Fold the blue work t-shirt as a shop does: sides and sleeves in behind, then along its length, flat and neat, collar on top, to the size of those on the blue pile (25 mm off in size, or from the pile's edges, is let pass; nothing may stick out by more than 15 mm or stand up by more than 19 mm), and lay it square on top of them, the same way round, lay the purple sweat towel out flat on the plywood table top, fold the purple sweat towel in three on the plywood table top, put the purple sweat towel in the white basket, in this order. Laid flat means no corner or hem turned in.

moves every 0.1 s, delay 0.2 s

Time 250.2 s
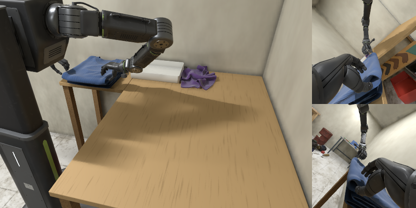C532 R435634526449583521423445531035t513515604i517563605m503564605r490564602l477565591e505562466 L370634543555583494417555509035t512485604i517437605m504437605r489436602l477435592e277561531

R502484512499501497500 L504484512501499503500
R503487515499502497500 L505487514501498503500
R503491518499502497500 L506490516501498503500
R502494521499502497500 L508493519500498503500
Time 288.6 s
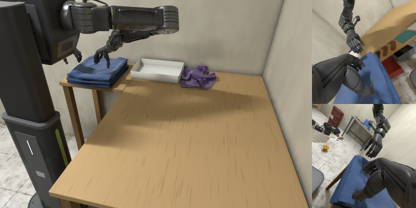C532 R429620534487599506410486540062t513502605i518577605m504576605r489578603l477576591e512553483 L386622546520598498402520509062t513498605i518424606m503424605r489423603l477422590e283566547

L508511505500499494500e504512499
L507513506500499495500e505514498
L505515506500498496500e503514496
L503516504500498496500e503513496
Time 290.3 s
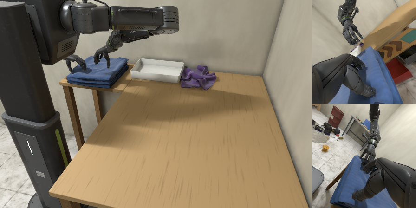C532 R429620534487599506410486540062t513502605i518577605m504576605r489578603l477576591e512553483 L389637549530595498405530506062t513498605i518424606m503424605r489423603l477422590e285576545

L501501499
L501502499
hold
Lt499500501
L500501500
hold
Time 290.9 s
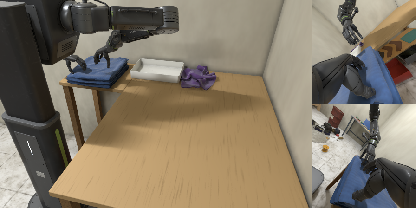C532 R429620534487599506410486540062t513502605i518577605m504576605r489578603l477576591e512553483 L389637549530595498405530506062t513498604i518424606m503424605r489423603l477422590e286576545

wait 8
L499501499
L498501500
L497501500t499500499
L497501500t499501499
L497501500
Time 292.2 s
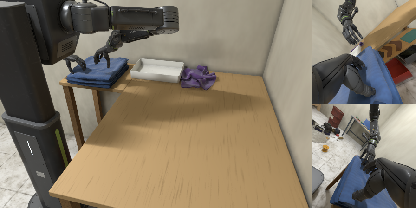C532 R429620534487599506410486540062t513502605i518577605m504576605r489578603l477576591e512553483 L389637549530595498405530506061t513497605i518424606m503424605r489423603l477422590e285576545

L497501500
L497501500t499502500
hold
L498501499t499503500
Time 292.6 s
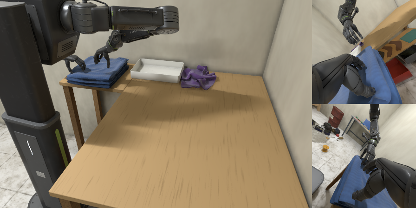C532 R429620534487599506410486540062t513502605i518577605m504576605r489578603l477576591e512553483 L388637550530595498405530506060t513497604i518424606m503424605r489423603l477422590e285575544

hold
hold
Lt499503500
hold
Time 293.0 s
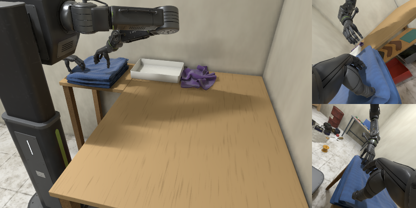C532 R429620534487599506410486540062t513502605i518577605m504576605r489578603l477576591e512553483 L387638550530595498405530506061t512497604i518424606m503424605r489423603l477422590e284575544

L500499499t500503500
L500496499
L500493499
L500488499
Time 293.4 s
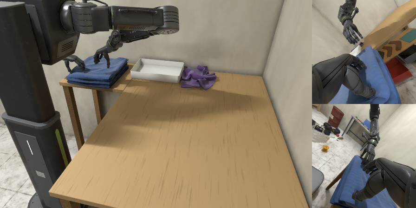C532 R429620534487599506410486540062t513502605i518577605m504576605r489578603l477576591e512553483 L387638550530595498405530506062t512498604i518424606m503424605r489423603l477422590e284575544

L499484499
L498481499
L498479499t500499500
L497479498500501501500t500498500
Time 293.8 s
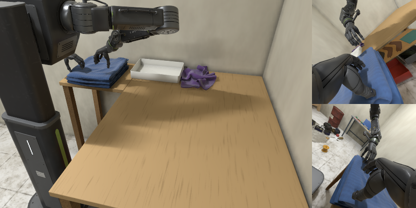C532 R429620534487599506410486540062t513502605i518577605m504576605r489578603l477576591e512553483 L387634550530595498405530506064t512500604i518424606m503424605r489423603l477422590e283573544

L495479497500500502500
L493480495500500503500
L491482493500500503500
L490484491500501503500
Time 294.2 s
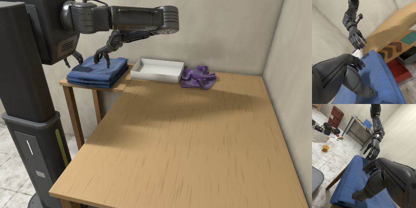C532 R429620534487599506410486540062t513502605i518577605m504576605r489578603l477576591e512553483 L386627550529596498405529506062t512498604i518424606m503424605r489423603l477422590e281570543

L490486491500501503500
L491489491
L492492493500500502500
L494495494
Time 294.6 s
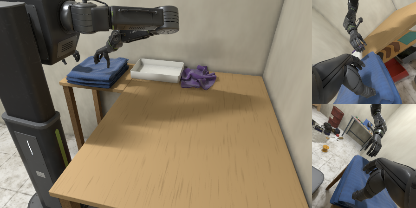C532 R429620534487599506410486540062t513502605i518577605m504576605r489578603l477576591e512553483 L382622547526597498404526507062t512498604i518424606m503424605r489423603l477422590e278566541

hold
hold
hold
hold
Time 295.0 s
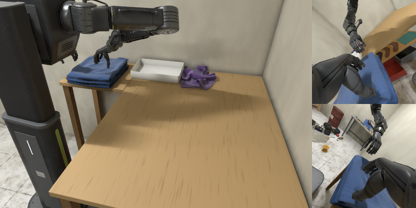C532 R429620534487599506410486540062t513502605i518577605m504576605r489578603l477576591e512553483 L380620546524597498403525507062t512498604i518424606m503424605r489423603l477422590e277564540

B501499495
B503495483
B506491469
B508487456
B510484444
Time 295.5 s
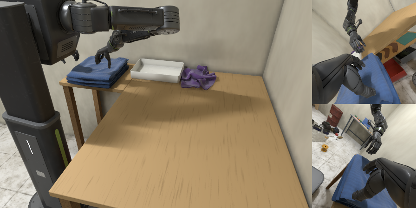C532 R432620532487599506411486543062t513502605i518577605m504576605r489578603l477576591e514553481 L384620546525597497404525510062t512498604i518424606m503424605r489423603l477422590e279564542

B511482435
B512480429
B512478425
B513478423
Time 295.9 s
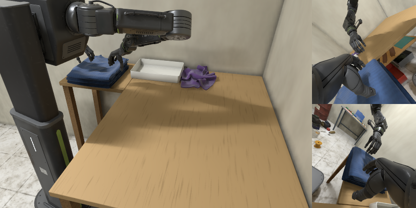C532 R452620525488599508419486558062t513502605i518577605m504576605r489578603l477576591e522553462 L406620547524597493407525526062t512498604i518424606m503424605r489423603l477422590e300564559

B513479425
B512480430
B510482437
B509485447
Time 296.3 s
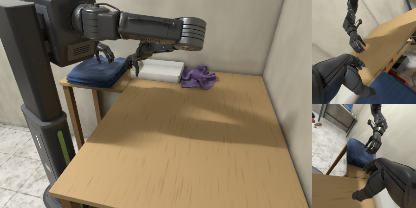C532 R474620510490599511434485574062t513502605i518577605m504576605r489578603l477576591e528553433 L434620541521597488415524546062t512498604i518424606m503424605r489423603l477422590e333564576

L498499499 B507488459
B505492473
B502497487
hold
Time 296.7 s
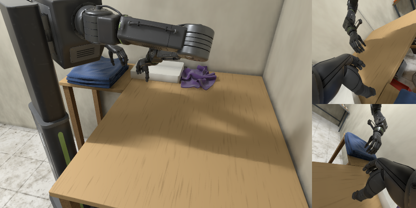C532 R486620497492599512445485582062t513502605i518577605m504576605r489578603l477576591e529553411 L452620533519597485422524558062t512498604i518424606m503424605r489423603l477422590e359564584

hold
hold
hold
hold
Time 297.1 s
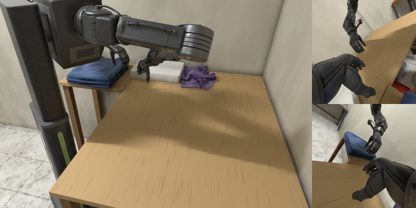C532 R487620496492599512446486583062t513502605i518577605m504576605r489578603l477576591e529553408 L453620533519597485423525559062t512498604i518424606m503424605r489423603l477422590e363564585

hold
R500499501
R501498504502500501500
R503496509503500503500
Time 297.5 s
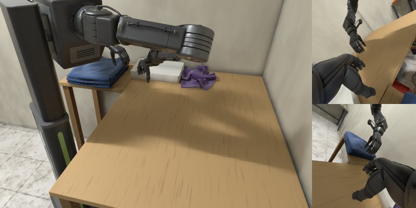C532 R487620496492599512446486583062t513502605i518577605m504576605r489578603l477576591e529553408 L453620533519597485423524559062t512498604i518424606m503424605r489423603l477422590e363564585

R506495515505501504500
R511493521507502505500
R516490528510503505500e503501510
R522487534513505505500e503501512
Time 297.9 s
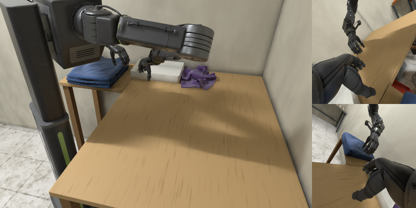C532 R488619500489598516447481583062t513502605i518577605m504576605r489578603l477576591e529553410 L453620533519597485423525559062t512498604i518424606m503424605r489423603l477422590e363564585

R529483541515508505500e504499515
R538480546517512504500e504500515
R549478551518516502500e504501517
R561476553519521499500e503504518
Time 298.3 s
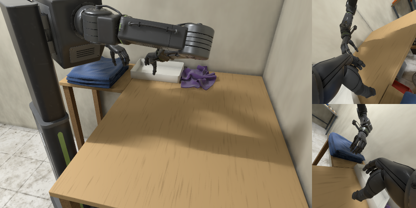C532 R496615512484594530454466582062t513502605i518577605m504576605r489578603l477576591e530553413 L453620533519597485423525559062t512498604i518424606m503424605r489423603l477422590e363564585

R572476552518526496500e503503520
R582477548515530494500e503502522
R590480541511533493500e502504521
R595484533507535492500e502504523
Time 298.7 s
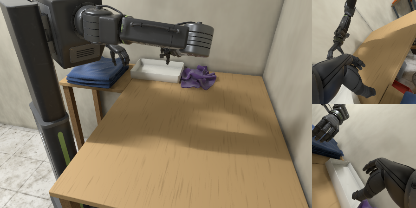C532 R517607530495586551473450582062t513502605i518577605m504576605r489578603l477576591e531554419 L453620533519597485423525559062t512498604i518424606m503424605r489423603l477422590e363564585

R596491521501537492500e501505522
R592498510495536494500e501504524
R585504500489534497500e500505523
R573510491484530500500e500505524
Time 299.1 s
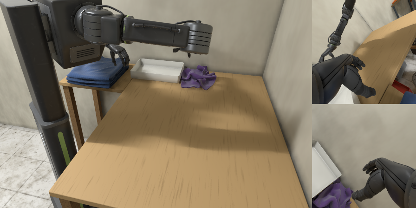C532 R549602541522582553501445584062t513502605i518577605m504576605r489578603l477576591e532555427 L453620533519597485423525559062t512498604i518424606m503424605r489423603l477422590e363564585

R559515486481526504500e499505523
R543518483480520508500e498506520
R529519483481514512500e498505520
R516518484483509515500e498504518
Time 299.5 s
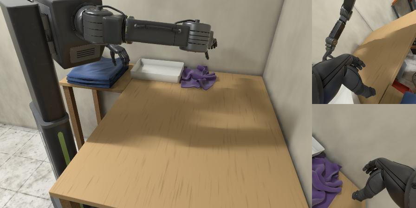C532 R574606537535589528530461587062t513502605i518577605m504576605r489578603l477576591e532555434 L453620533519597485423525559062t512498604i518424606m503424605r489423603l477422590e363564585

R506515488485504516500e498504519
R499512491488501516500e498502517
R494508495491498516500
R492506496494497514500
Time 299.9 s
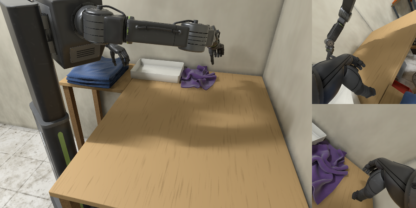C532 R579612532520598507544484588062t513502605i518577605m504576605r489578603l477576591e532557440 L453620533519597485423525559062t512498604i518424606m503424605r489423603l477422590e363564585

R491503498496496512500
R491502499498496509500
R493500499499497507500
hold
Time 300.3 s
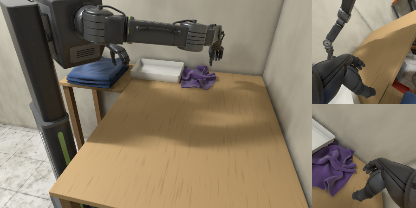C532 R576615531505600501542497591062t513502605i518577605m504576605r489578603l477576591e531557444 L453620533519597485423525559062t512498604i518424606m503424605r489423603l477422590e363564585

R498499499
hold
hold
hold
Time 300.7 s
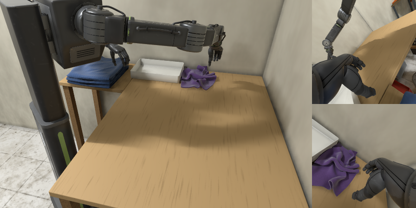C532 R575615531500600500540500592062t513502605i518577605m504576605r489578603l477576591e531558445 L453620533519597485423525559062t512498604i518424606m503424605r489423603l477422590e363564585

L501499498
L506497497497500498500
L515494495494499495500
L527490493489498492500
L541484492485497489500e526514506
L554478493481494486500e536517506
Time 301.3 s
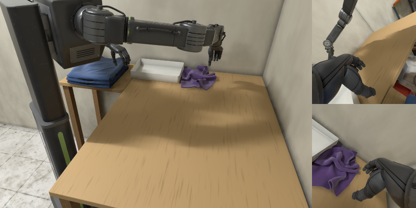C532 R575615531500600500540500592062t513502605i518577605m504576605r489578603l477576591e531558445 L455619533521596482423527558062t512498604i518424606m503424605r489423603l477422590e364565585

L567472497478490483500e544518506
L579468503476486481500e551519505
L590464510476480481500
L598465520477474482500e566517499
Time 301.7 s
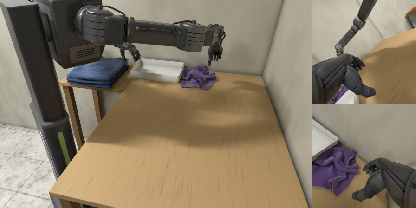C532 R575615531500600500540500591062t513502605i518577605m504576605r489578603l477576591e531558445 L471613530535587465426548546062t512498604i518424606m503424605r489423603l477422590e374570587

L602468528479467486500e571513495
L602476534482463492500e575510489
L599487538486459500500e579503485
L591499537490457508500e580498479
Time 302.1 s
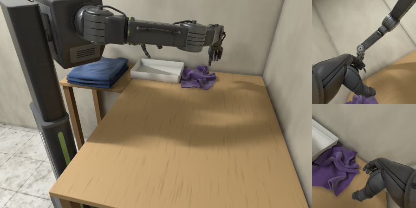C532 R575615531500600500540500591062t513502605i518577605m504576605r489578603l477576591e531558445 L503601534560567456430571511062t512498604i518424606m503424605r489423603l477422590e395575587

L579510532493458517500e579492474
L563520522496461525500e575487469
L547525511498466531500e571483465
L530528498500472535500e563481463
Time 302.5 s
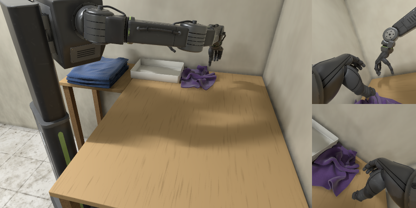C532 R575615531500600500540500591062t513502605i518577605m504576605r489578603l477576591e531558445 L535599547573565477431566469062t512498604i518424606m503424605r489423603l477422590e420575581

L515526487501478538500
L503522479501483538500
L495517474500488536500
L490511472499492532500e534482466
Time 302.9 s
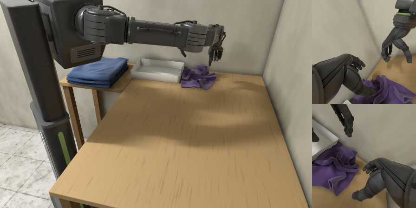C532 R575615531500600500540500591062t513502605i518577605m504576605r489578603l477576591e531558444 L548609549549587497427539443062t512498604i518424606m503424605r489423603l477422590e441570570

L487507473499496528500e527483471
L488503478499498521500e521484477
L490501485499499514500e514490484
L494499492499499508500e507496490
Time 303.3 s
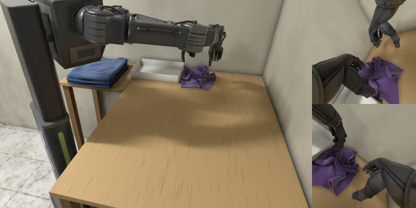C532 R575615531500600500540500591062t513502605i518577605m504576605r489578603l477576591e531558444 L545614541513599501425510435062t512498604i518424606m503424605r489423603l477422590e453564559

hold
L498499499500500501500
hold
hold
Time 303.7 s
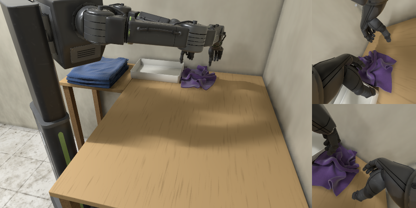C532 R575615531500600500540500591062t513502605i518577605m504576605r489578603l477576591e531558444 L543615537500600500425500434062t512498604i518424606m503424605r489423603l477422590e456561555

hold
hold
hold
L497499501
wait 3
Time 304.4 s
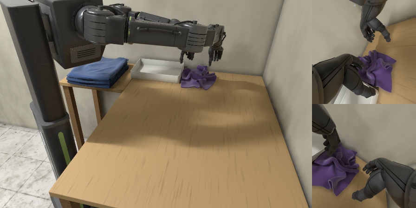C532 R575615531500600500540500591062t513502605i518577605m504576605r489578603l477576591e531558444 L542615537500600500425500434062t512498604i518424606m503424605r489423603l477422590e456562555

hold
R498501500 L498501500
R498506500e500505504 L498506500e501507499
R498515500e500514504 L498515500e501516499
R498524500e500524503 L498524500e501525498
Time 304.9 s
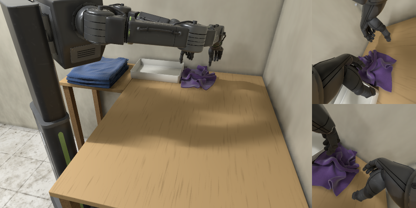C532 R575615531500600500540500591062t513502605i518577605m504576605r489578603l477576591e531558444 L542615537500600500425500434062t512498604i518424606m503424605r489423603l477422590e456562555

R498529500e499530504 L499529501e501529498
R498529500e499530503 L499529500e501530498
R498524500e499528503 L499525500e501527499
R498515499 L498516500e501519499
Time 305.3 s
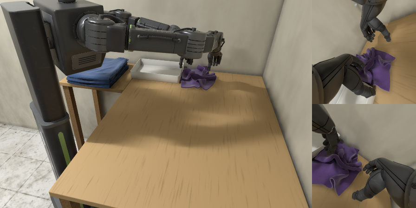C532 R575623531500600500540500592062t513502605i518577605m504576605r489578603l477576591e531564445 L542623537500600500425500434062t512498604i518424606m503424605r489423603l477422590e456568555

hold
hold
R498500500
hold
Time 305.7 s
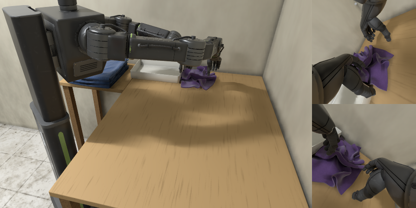C532 R575628531500600500540500591062t513502605i518577605m504576605r489578603l477576591e531571444 L542629537500600500425500434062t512498604i518424606m503424605r489423603l477422590e456575555

hold
hold
R498501500i500499500r500498500 L499501500500501500500t500497500r500501500l500501500
R498504501t500507500i500496500m500498500r500497500l499500500 L499503500i500502500m500502500
R498507502500501500500t500502500i500497500r500499500 L500505500500502500500t501495500m500501500r500503500l500502501
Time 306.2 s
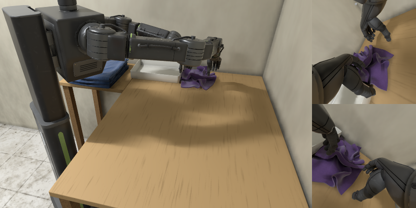C532 R575629531500600500540500592062t513502605i518577605m504576605r489578603l477576591e531571445 L542629537500600500425500434062t512498604i518424606m503424605r489423603l477422590e456575555

R498509502t500507500i500496500m500497500r500496500l500498500 L500507500500503500500t501488500i500506500m500504500r500504500l500503501
R498511502t501519498i499489500m500493500 L500509500500503500500t500498500i500503500m500503500
R498512503500501499500t500503500i500496500m500495500r500496500l500498500 L500511500500504500500t500491500i500505500m500504500r500504500l500504501
R497514503500502499500t500507499i500494500m500496500r500497500l499500499 L501513500500504500500t500502500i500501500m500502500r500501500
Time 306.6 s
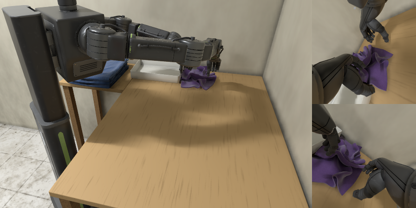C532 R575631531499600500541500591056t513506605i518573605m504574605r489575603l477574592e531572446 L543630537500600500423500436054t513493604i518426606m503425605r489425603l477424591e456576555

R497516503t499495500i500501500m500497500r500496500l499498500 L501515501500504500500t500495500i500502500r500504500l500504500
R497517503499502500500l499500499 L501516501500504499500t501486498i500508499m500504499
R498517503i500501500r500497500l499501499 L501517501500505499500t499500500i500504500m500504500r500504500l500503500
R497517503i500499500l499502498 L501518501t500495500i500504500
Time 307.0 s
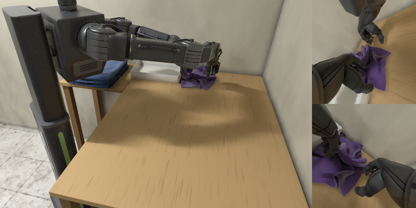C532 R575636532500600500542500591040t513515604i518566605m504569605r489570603l478569593e530575447 L543635537499600500421500439047t513488604i518430606m503429605r489428603l477428592e455578554

R497518503500501499500i500499500 L501519502500503500500t499508501i500498501l500501500
R497517503 L502518502i500499500m500501500
R497517502 L501518502e501516490
R497515502 L501517502
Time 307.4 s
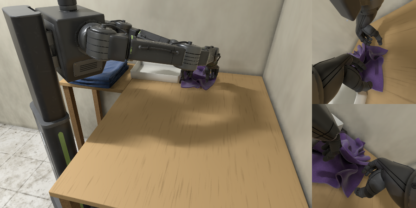C532 R574642533500600499543501590043t513512604i518567605m504567605r489568603l477568593e529578450 L544641538500600500418500443037t513483604i518435606m503433605r489432603l477431592e455581553

R498513501 L500515502
R498511501 L500513502
R497509501 L500511501
R497505501
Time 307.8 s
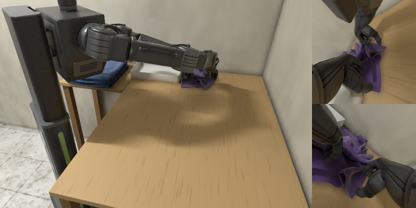C532 R574647534500600500544500590043t513512604i518567605m504567605r489568603l477569592e527581452 L545647538499600500417500444042t512488605i518434605m503433605r489432603l477431592e455586550

L499503501
hold
hold
hold
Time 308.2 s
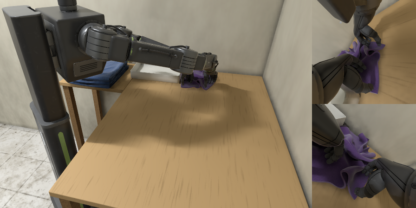C532 R574650535500600500544500590043t513512604i518567605m504567605r489568603l477569592e527583453 L545650539500600500417500443042t512488605i518434605m503433605r489432603l477431592e455587549

hold
hold
R497498500
hold
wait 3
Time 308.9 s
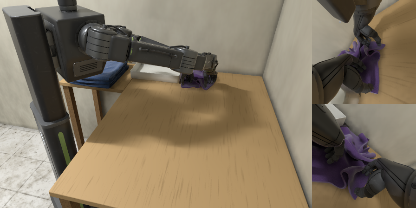C532 R574650535500600500544500590043t513512604i518567605m504567605r489568603l477569592e527582453 L545650539500600500418500443042t512488605i518434605m503433605r489432603l477431592e455587549

R498501500 L498501500
R498503500 L498503500
R498505500 L498505500
R498505499 L499505500
R498504499 L499504500
R498503500 L499504499
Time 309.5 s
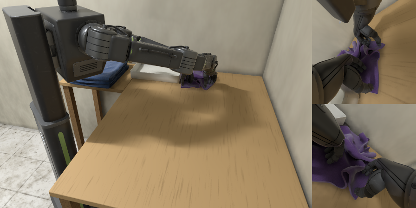C532 R574651535500600500544500590043t513512604i518567605m504567605r489568603l477569592e526583454 L545651539500600500417500443042t512488605i518434605m503433605r489432603l477431592e455588548

R498503500 L498504499
L498503500500501500500t501500500
hold
Rt500500501m500499501 L499503500
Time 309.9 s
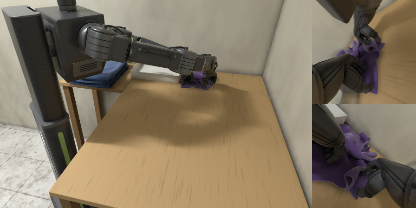C532 R574652535501600500544500590043t512512604i517567605m504567605r489568603l477569592e526584454 L545652539500600500418500443042t512488605i518434605m503433605r489432603l477431592e456589547

hold
hold
L499502500
Lm500500501
Rt501500500
